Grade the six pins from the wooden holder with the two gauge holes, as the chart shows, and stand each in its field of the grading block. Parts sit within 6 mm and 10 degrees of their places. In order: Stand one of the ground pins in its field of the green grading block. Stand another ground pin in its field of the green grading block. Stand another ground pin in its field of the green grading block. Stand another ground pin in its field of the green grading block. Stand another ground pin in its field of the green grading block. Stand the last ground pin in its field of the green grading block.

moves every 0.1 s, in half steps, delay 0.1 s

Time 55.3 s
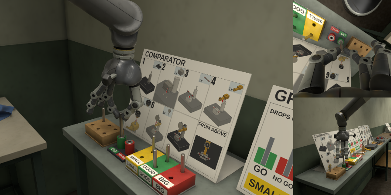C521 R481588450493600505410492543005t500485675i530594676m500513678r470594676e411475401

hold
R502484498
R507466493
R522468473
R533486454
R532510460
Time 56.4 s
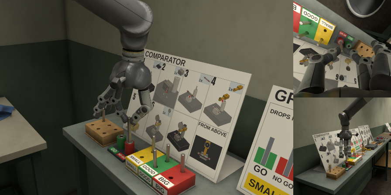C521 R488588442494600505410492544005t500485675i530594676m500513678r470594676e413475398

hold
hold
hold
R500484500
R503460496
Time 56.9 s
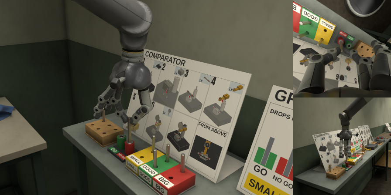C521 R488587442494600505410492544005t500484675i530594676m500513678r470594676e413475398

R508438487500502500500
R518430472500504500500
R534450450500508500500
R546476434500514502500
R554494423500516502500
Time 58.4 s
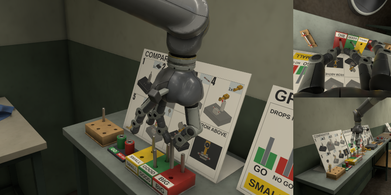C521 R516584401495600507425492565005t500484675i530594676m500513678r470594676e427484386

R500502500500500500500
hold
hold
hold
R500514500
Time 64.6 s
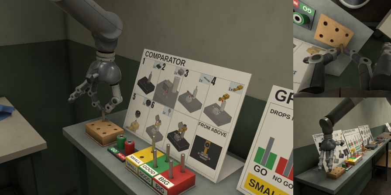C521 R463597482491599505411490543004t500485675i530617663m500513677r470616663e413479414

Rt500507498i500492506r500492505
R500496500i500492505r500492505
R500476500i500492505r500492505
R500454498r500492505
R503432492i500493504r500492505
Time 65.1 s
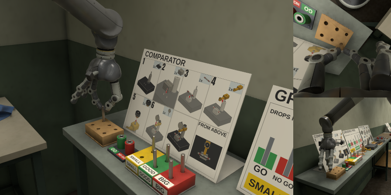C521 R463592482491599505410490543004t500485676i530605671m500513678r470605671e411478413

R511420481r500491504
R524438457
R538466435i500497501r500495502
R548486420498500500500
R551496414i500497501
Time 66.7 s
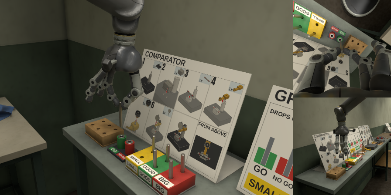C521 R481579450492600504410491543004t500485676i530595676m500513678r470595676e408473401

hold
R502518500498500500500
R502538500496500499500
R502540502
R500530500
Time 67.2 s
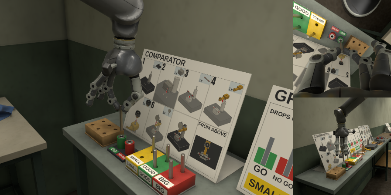C521 R481584451493600502410492543004t500485676i530595676m500513678r470595676e410475402

R498522500
R500516500
R500510500
hold
hold
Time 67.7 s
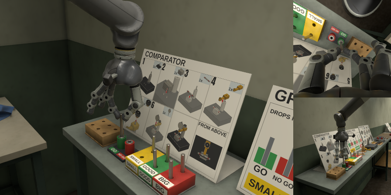C521 R481589451493600502410493543004t500485676i530595676m500513678r470595676e412475402

hold
R500508500
R500516500
R500516500
R500510500
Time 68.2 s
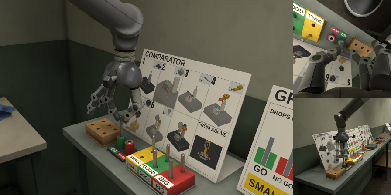C521 R481591451493600502410493543004t500485676i530595676m500513678r470595676e413476403

R500486500
R502460498
R508452489
R515460478
R529482466
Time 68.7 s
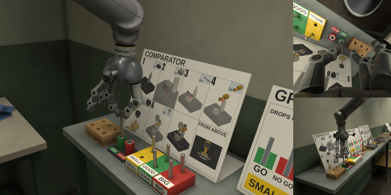C521 R483584449493600502410493543004t500485676i530595676m500513678r470595676e410474401

R534504459
R523520469
R510524487
R500522500
R500518502
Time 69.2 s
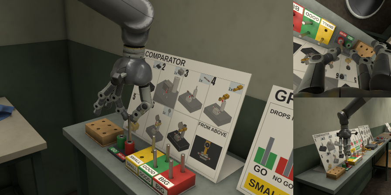C521 R488587442493600502410492543004t500485676i530595676m500513678r470595676e414476400

R500510500
hold
hold
R500508500
R500516500
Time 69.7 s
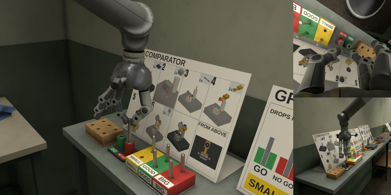C521 R488590442493600502410493543004t500485676i530595676m500513678r470595676e415477400

R500518500
R500510500
R500488498
R500468498
R503454494
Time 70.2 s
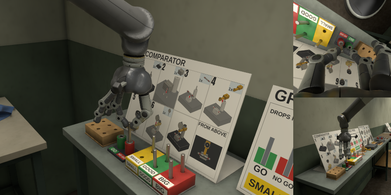C521 R488589442493600502410493543004t500485676i530595676m500513678r470595676e414476400

R509454483
R522468461
R533484440
R536498434
R531508440
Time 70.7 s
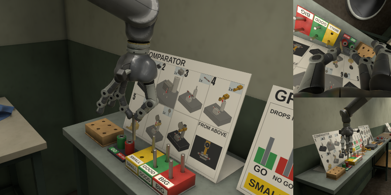C521 R494581432493600502410493543004t500485676i530595676m500513678r470595676e414476395

R520518460
R509520483
R503512496
hold
R500500500
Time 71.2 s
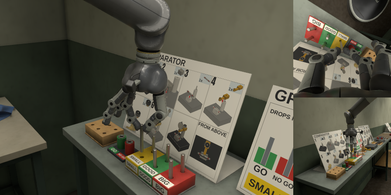C521 R498585425493600502410493543004t500485676i530595676m500513678r470595676e417477394

hold
hold
R502514498502500502500
R504528499501500504500
R504536499501500504500
R500536500t500505498m500492497
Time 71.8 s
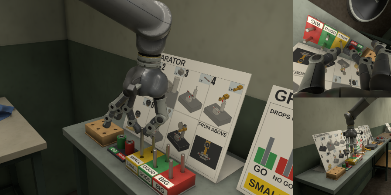C521 R498590424490599503410490543004t500485676i530595676m500513678r470595676e420479394

R498538500t500502499m500497499
R500534500t500499500m500501500
R500520500t500498500m500502500
Rt500496500m500503500
Rt500495500m500504500
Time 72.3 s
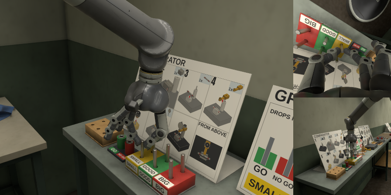C521 R498597425490599503410490543008t500483676i530595676m500515678r470595676e423481394

R500500500t500492500i500513493m500507500r500514493
Rt500494500i500520489r500517491
R500494500r500521488
R500478500i500518488m500502500r500517488
R498458498t500495500m500506500r500513490
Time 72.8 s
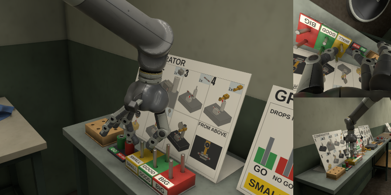C521 R498596425490599503410490543022t500476676i530613666m500522678r470614666e422480394

R493438495499500496500t500487500i500509493m500514500
R487426490497500493500t500482500i500505496m500518500r500505496
R476430484497500492500
R474444482495500491500
R478462485495500493500
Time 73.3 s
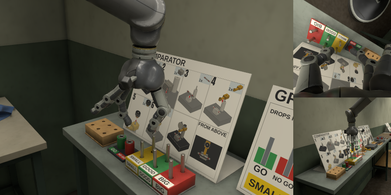C521 R494578421498600501410497543057t500459676i530625657m500540678r470625657e408472392

R487478490497500495500
R495492495
R498498498500500500500
hold
hold
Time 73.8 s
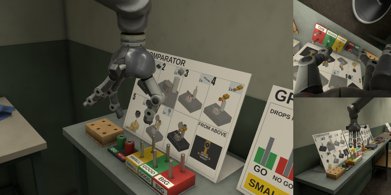C521 R492575420500600500410500543060t500457676i530625657m500541678r470625657e404470392

hold
hold
hold
hold
hold
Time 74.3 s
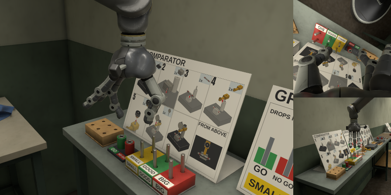C521 R492575420500600500410500543060t500457676i530625657m500541678r470625657e404471392

hold
hold
hold
hold
hold
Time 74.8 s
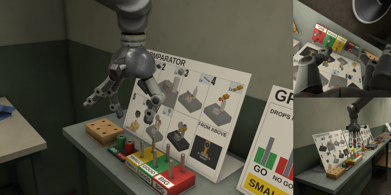C521 R492575420500600500410500543060t500457676i530625657m500541678r470625657e404471392

done
